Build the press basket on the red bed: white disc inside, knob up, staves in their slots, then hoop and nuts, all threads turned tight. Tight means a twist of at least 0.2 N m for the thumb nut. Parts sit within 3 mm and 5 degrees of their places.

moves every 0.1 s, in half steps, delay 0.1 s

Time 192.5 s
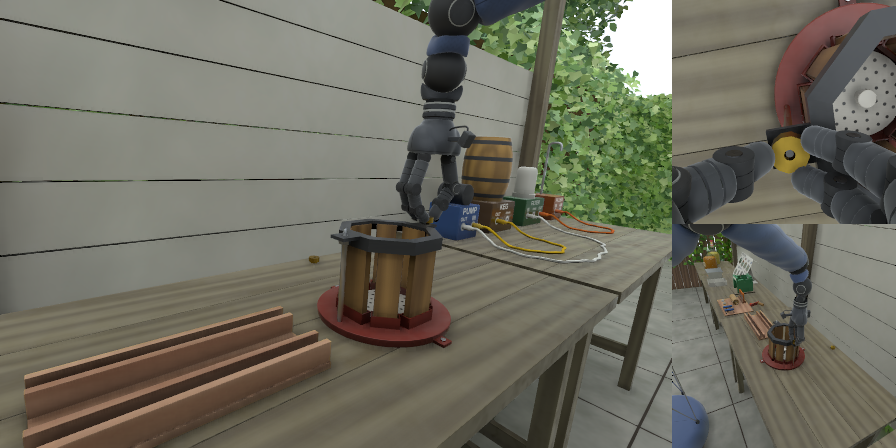C511 R547527426501600500410501456014t500482676i515521678m485517677e639394387

hold
R500496497t500517493i500486495m500487495
Rt500504499i500497499m500497499
Rt500499500i500501500m500501500
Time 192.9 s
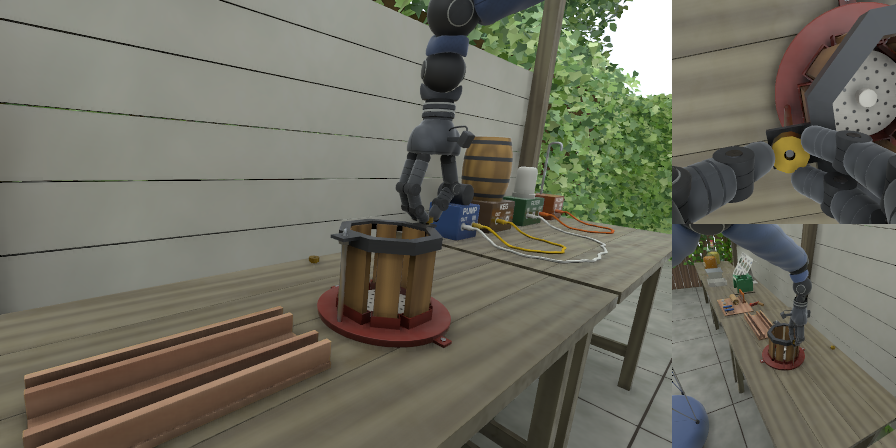C511 R547527426501600500410501457015t500482676i515521678m485517677e639394387

Rt500498500i500502500m500502500
R502496497t500497500i500503500m500503500
R502494497t500495500i500505500m500507500
R502482497t500492500i500507500m500510500
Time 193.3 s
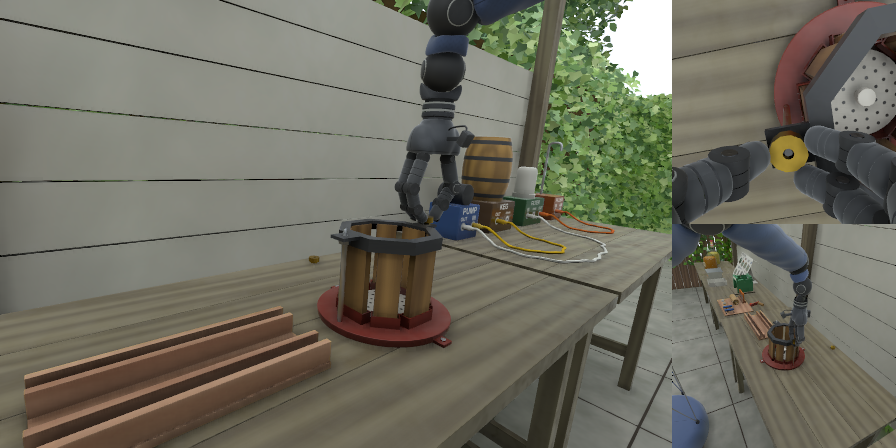C511 R547527426501600500410501457022t500478676i515525678m485520678e639394387

R498468499500498500500t500494500i500504500
R491456506500490500500i500501500m500504500
R480454517500480500500t500498500m500502500
R460472533500464500500e463510520
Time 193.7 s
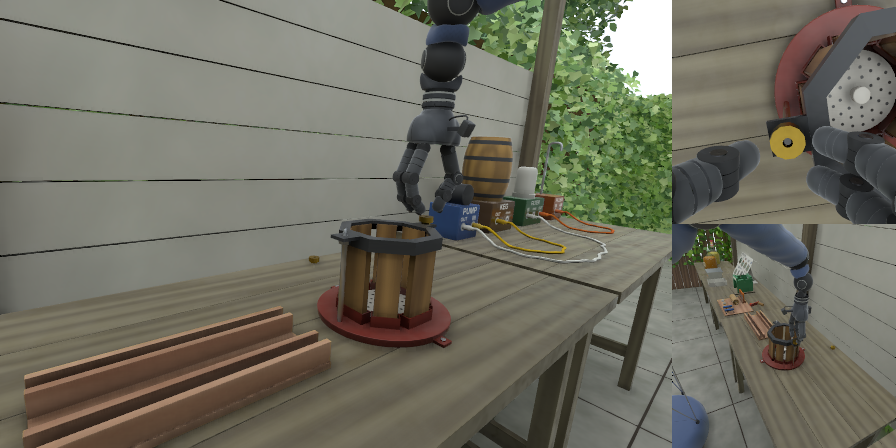C511 R546520427501600500412501452035t500471676i515529678m485528678e638390386

R445494546500450500500e443522532
R443508552500444500500
R443510550500444500500
R445512546502446501500
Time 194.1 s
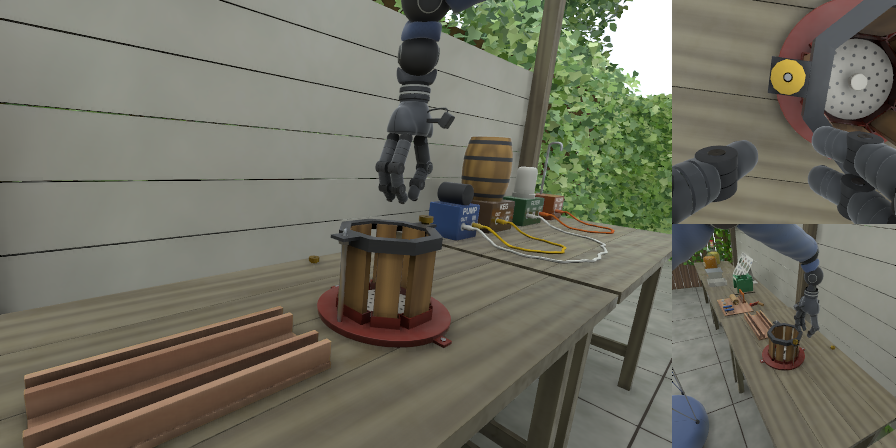C511 R534520438501600499436500423037t500470676i515529678m485529678e623392391

R448516546502446501500
R448520546502444501500
R446526545503446502500
R449532544502446501500e427526520
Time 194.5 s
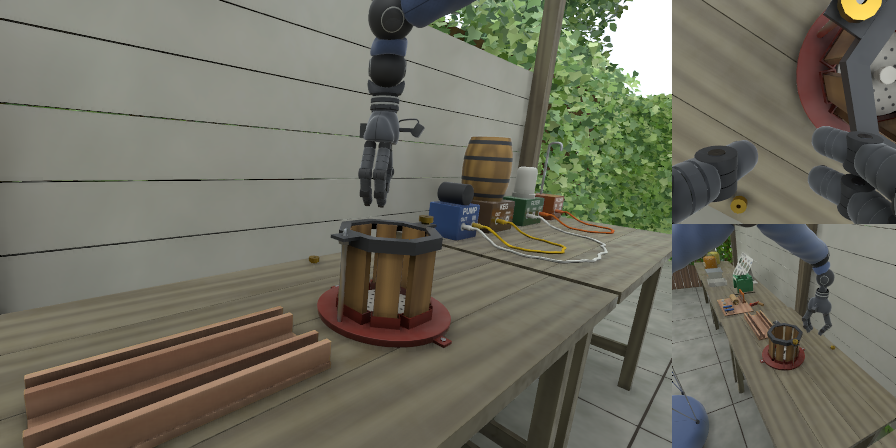C511 R522525449502600499473500404037t500470676i515529678m485529678e605392394

R451534546502444501500e429538524
R450538543500444503500e429538522
R453540540500444503500e430536517
R453544542503444502500
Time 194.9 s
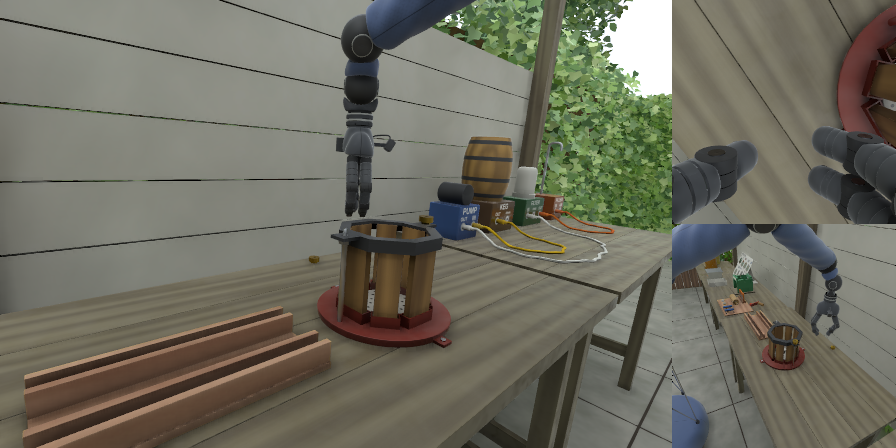C511 R510534459502600499516498401037t500470676i515529678m485529678e588399398

R454546541503444502500
R453548540502442501500
R452552541502440501500
R452554541502440504500
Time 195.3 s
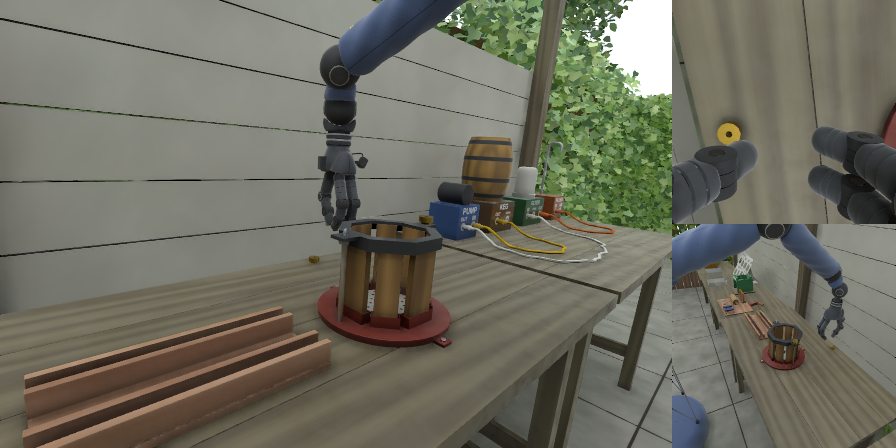C511 R499545468502600499557498418037t500470676i515529678m485529678e567405398

R459546534502448504500
R470538527500460503500
R477530520502472501500
R486528512503480502500
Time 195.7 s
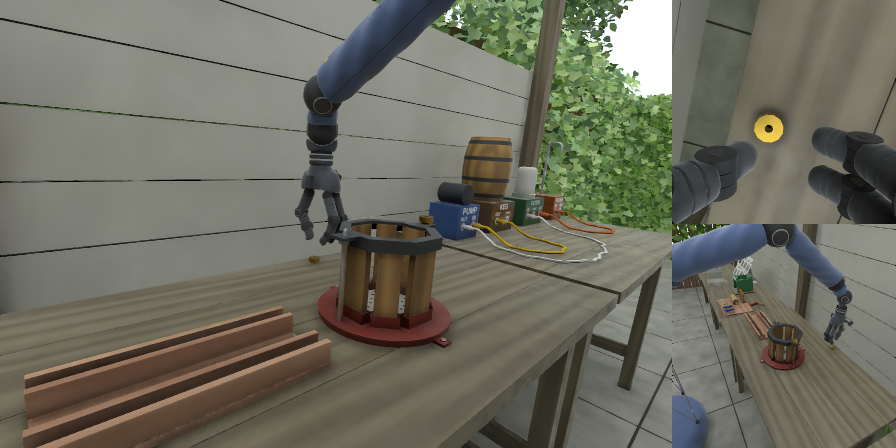C511 R490556476502600499582498443037t500470676i515529678m485529678e553413397

R492516504503488502500
R500504500
hold
hold
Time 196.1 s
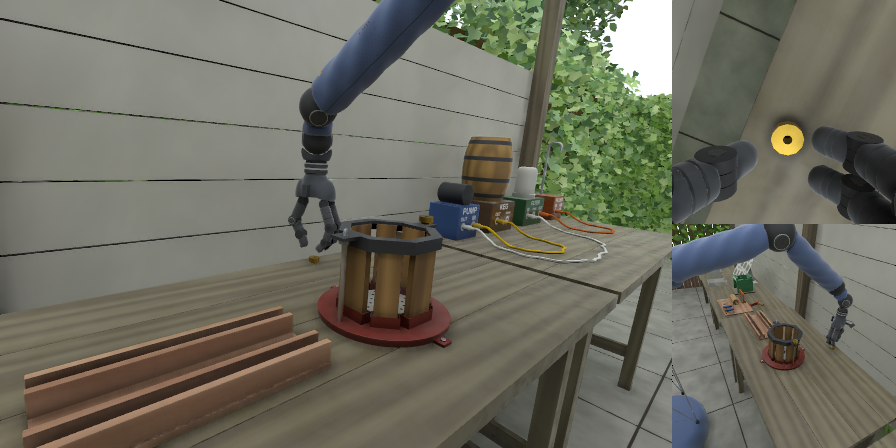C511 R489560478501600500586499450037t500470676i515529678m485529678e552414398

R501510498499502502500t500501500i500499500m500499500
R501524498499504502500t500502500i500498500
R503528500t500507498i500494499m500495499
R503522500t500502500i500498500m500498500
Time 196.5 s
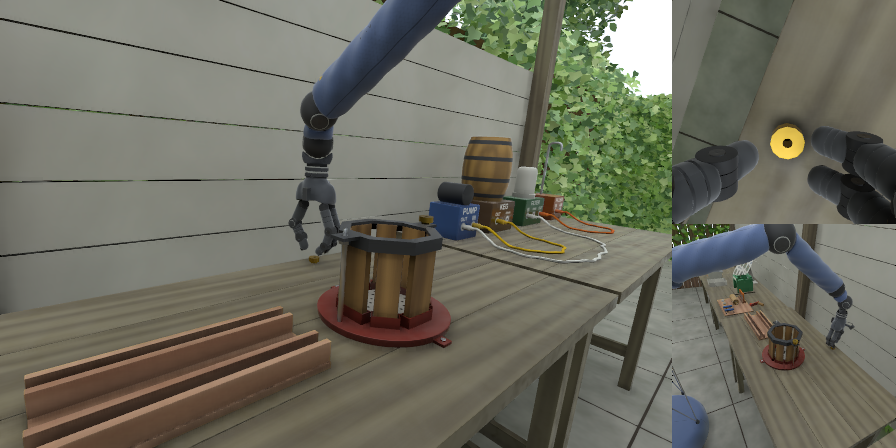C511 R489564478501600499586499448034t500471676i515528678m485528678e551418399

R501518498t500499500i500501500m500500501
R500514497t500502501i500497501m500498501
R501508496m500496500
R502502497t500504501i500495500m500494500
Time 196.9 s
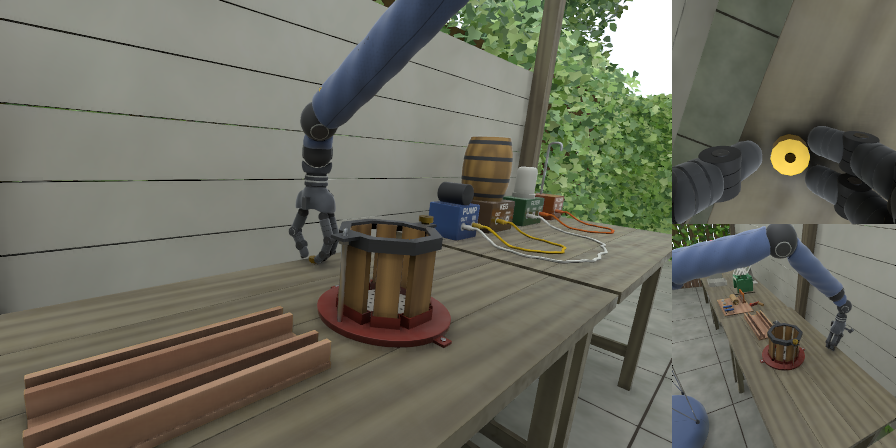C511 R489569478501600500586499448029t500474676i515525678m485526678e551421399

R502498497t500504500i500494500m500495500
Rt500505500i500494500m500495500
Rt500505500i500495500m500495500
Rt500501500i500499500m500499500
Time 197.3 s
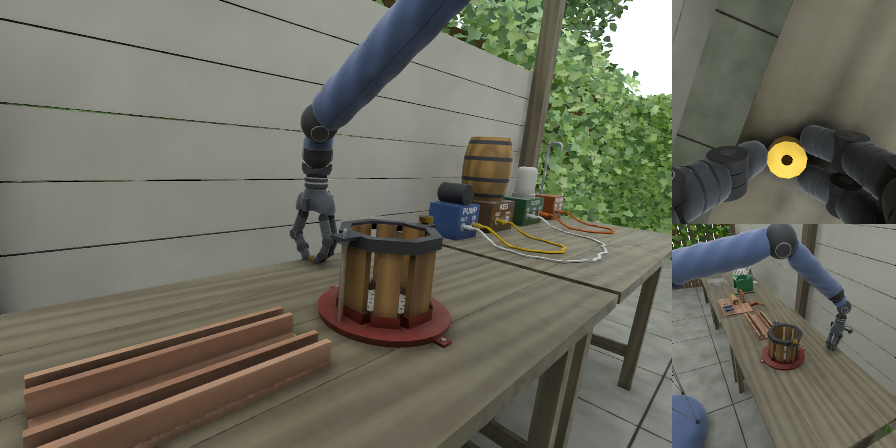C511 R489569478500600500586500448020t500478677i515520679m485520679e551421399

Rt500511496i500491497m500492497
R502496497t500521490i500483493m500484493
R502476497t500529485i500477490m500478490
R502448497500498500500t500527487
R504420488500482500500m500477491
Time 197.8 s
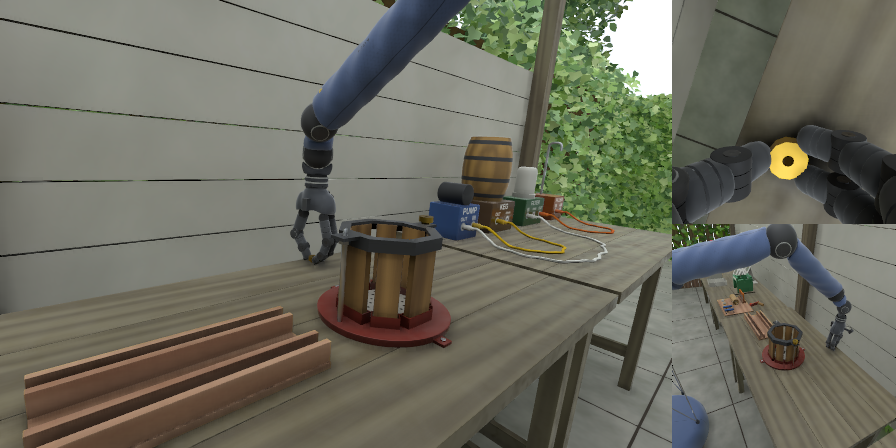C511 R489566478501600500586499448015t500481675i515518678m485519678e552417399

R505404476502464501500
R508406459503452500500m500477490
R513414442501444498500
R517426428500440497500e512426464
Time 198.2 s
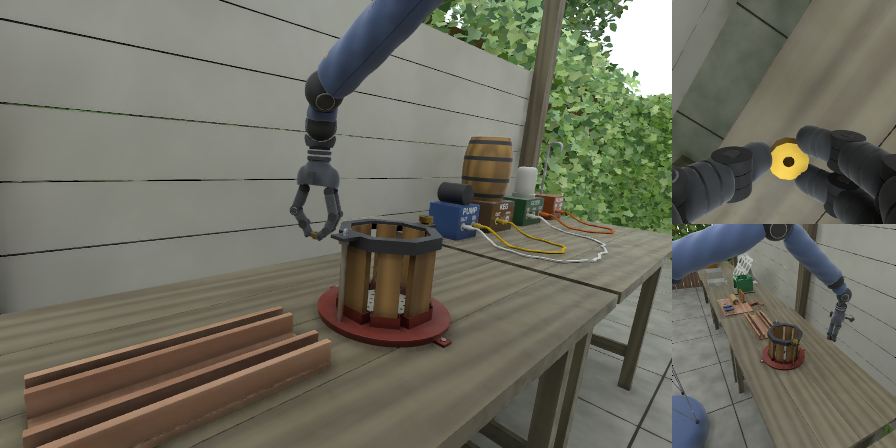C511 R490547472500600501597501476015t500481676i515518678m485519678e556397391

R520432420500440497500e518428463
R521440416501440498500e532440471
R522444411501440498500e552456484
R523448410500440497500e566472495
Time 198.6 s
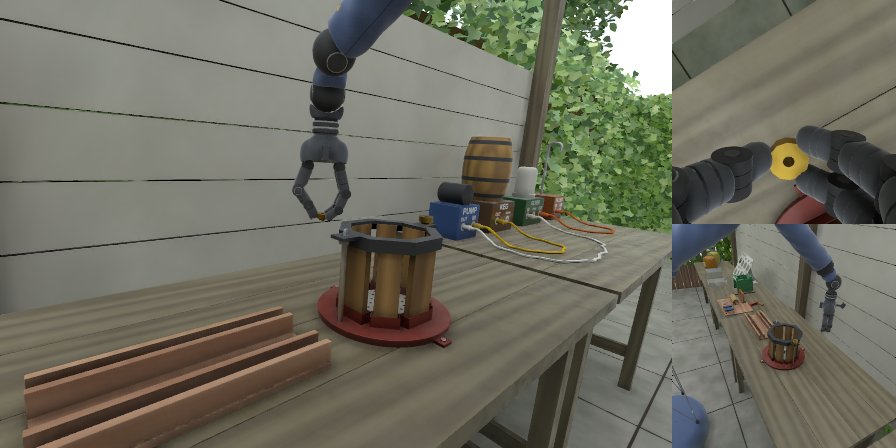C511 R494533454500600503598500522015t500481676i515518678m485519678e567381384

R521452408500440497500e564480498
R521458406500438497500e558480496
R520462400501438496500e553480492
R521470398501438496500e552490497
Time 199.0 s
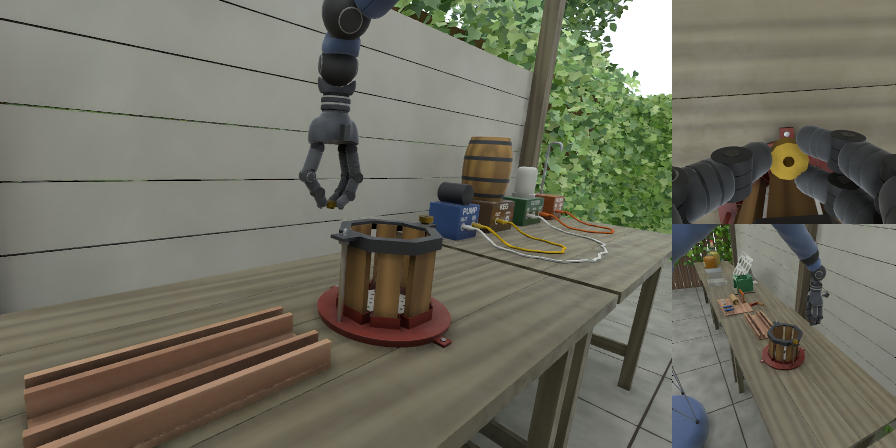C511 R499523434500600503577498564015t500481676i515518678m485519678e583374381

R522476397500438497500e545490494
R524482398498440496500e544496498
R523486400501442496500e532494497
R522494401501444496500e516484485
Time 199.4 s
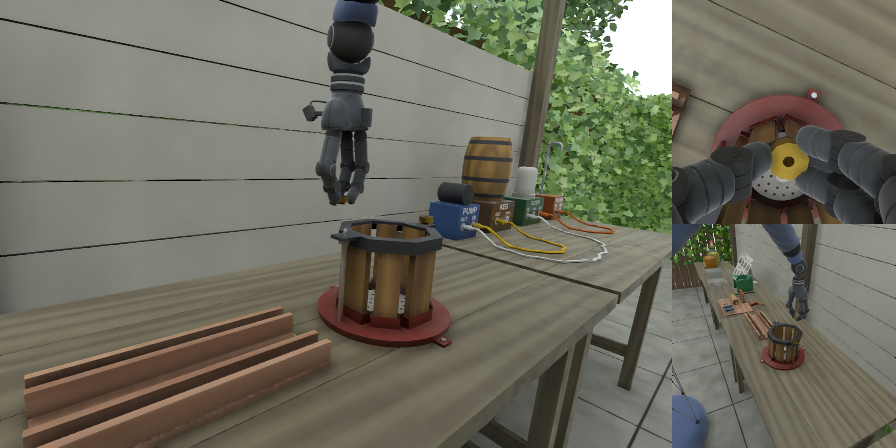C511 R504519412500600505540496592015t500481676i515518678m485519678e595370379

R519496402498444496500e518494493
R517500418498454496500e525516514
R514504441500466497500e516516515
R510516463498478499500e499512512
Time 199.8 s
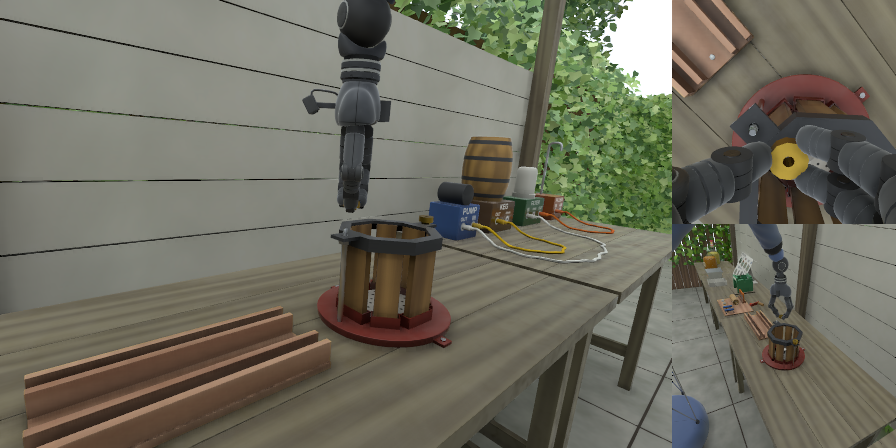C511 R508519394500600506502494600015t500481676i515518678m485519678e599369378

R505520476498488499500e492514511
R501514488e494514511
Re498508509
hold
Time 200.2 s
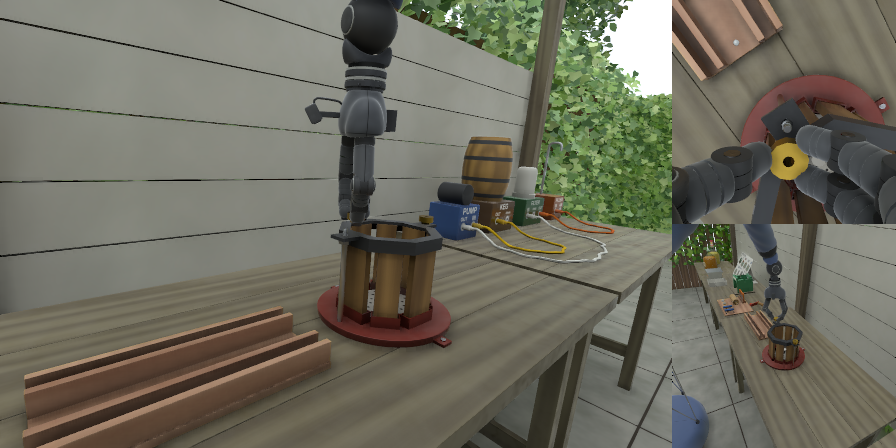C511 R509523390501600505494495600015t500481676i515518678m485519678e598371379

hold
R495500496500490500500
R488502496500480500500
R485502496501478498500
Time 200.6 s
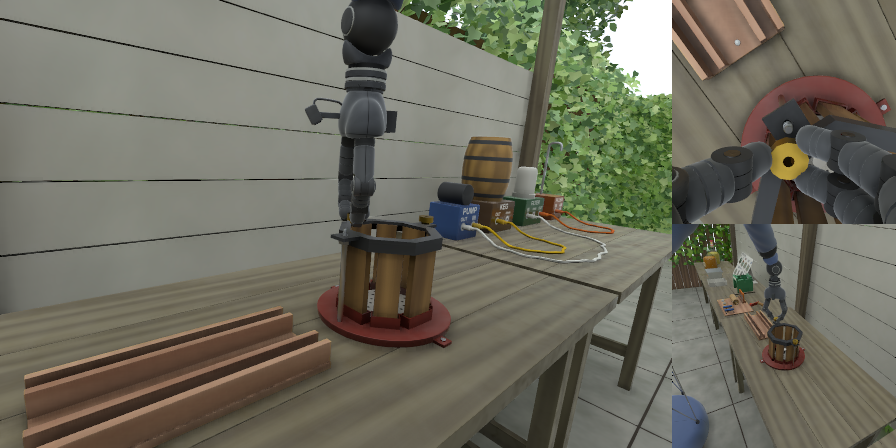C511 R508523390500600505489495599015t500481676i515518678m485519678e596370379

R487500498501480498500
R492500497502488501500
R500500497502496501500
R501502498
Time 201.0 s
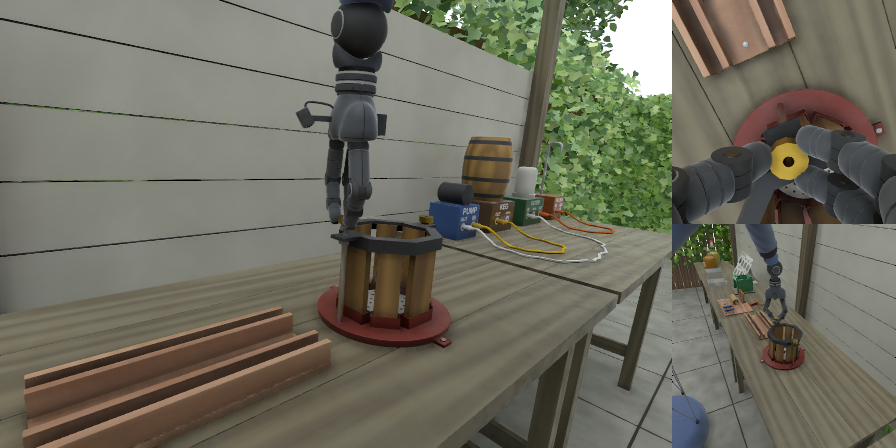C511 R506524389500600506477494597015t500481676i515518678m485519678e594370379

R500504497
R500508497
R501510498
hold
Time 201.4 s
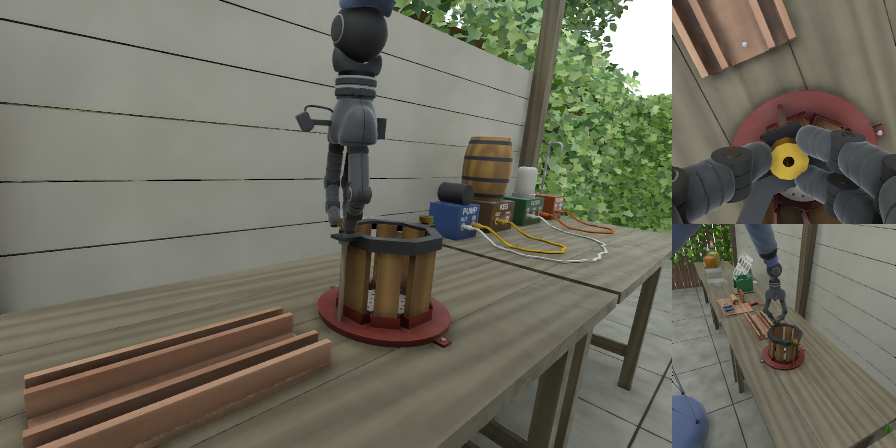C511 R506526390500600506477494597015t500481676i515518678m485519678e592371380

hold
hold
hold
R502500497500540500500
R500500497500580500500
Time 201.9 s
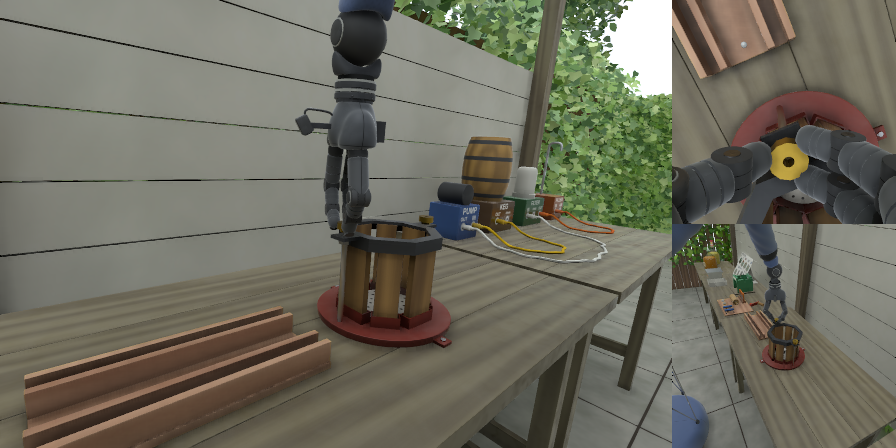C511 R506527390500600506481494598015t500481676i515518678m485519678e592372381

R500500497500594500500
R500500497500596500500
R500500497500598500500m500476489
R500500500500598500500
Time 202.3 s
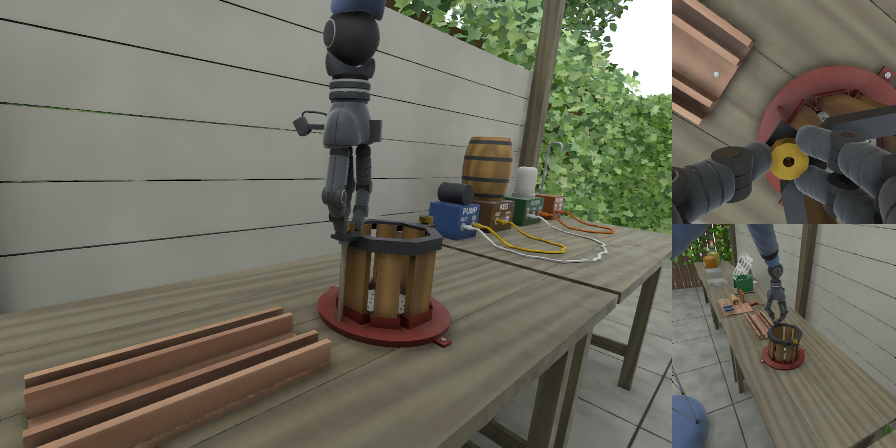C511 R505527390504600504549494587015t500481676i515518678m485519678e592377384

R500500500502598501500
R500500500503598500500
R500500500500600500500
R500500500500600500500
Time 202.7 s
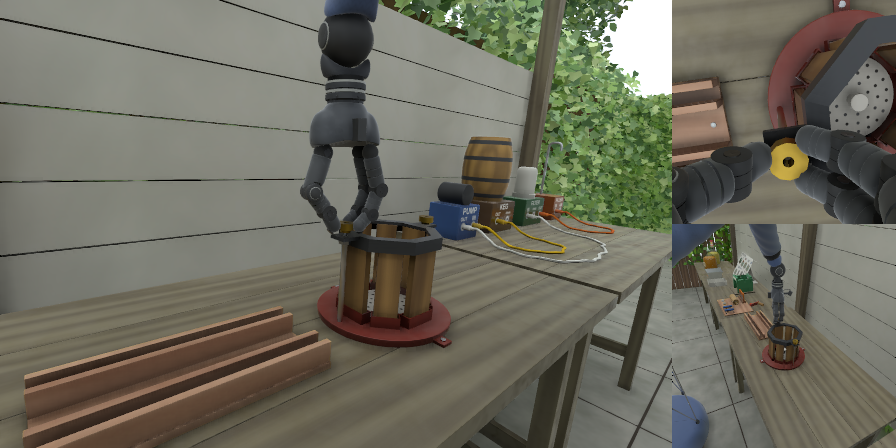C511 R505527390506600502595494530015t500481675i515517677m485519678e594383389

R503500500500600500500
R503498500500600500500
R503498500500600500500
R503500500500600500500
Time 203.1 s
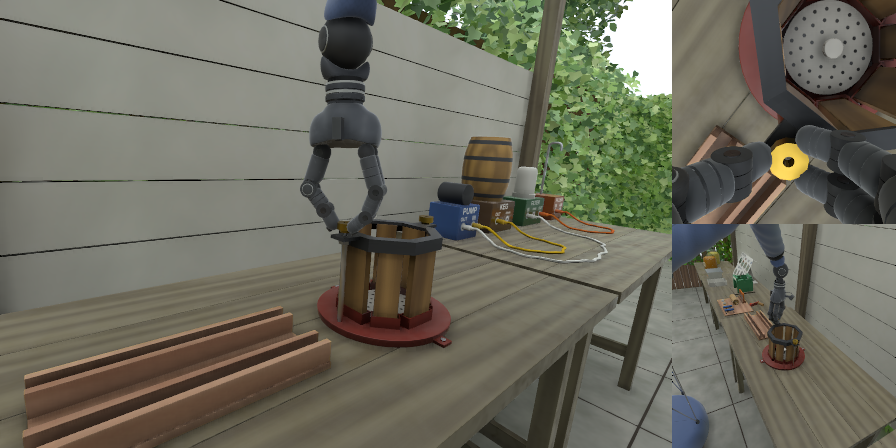C511 R505527391505600497590494456015t500481676i515517677m485519678e599391394

R503498500500598500500
R503498500500598500500
R503500500501598498500
R504498498501596498500
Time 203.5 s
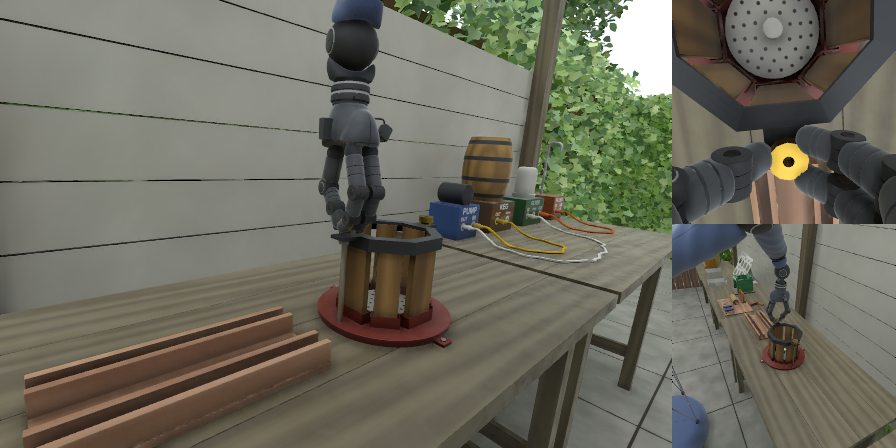C511 R505527391502600494536494407015t500481675i515518677m485519678e606399398

R502498497500594500500t500525489
R504498498502594501500
R504498498502594501500
R502498497500596500500
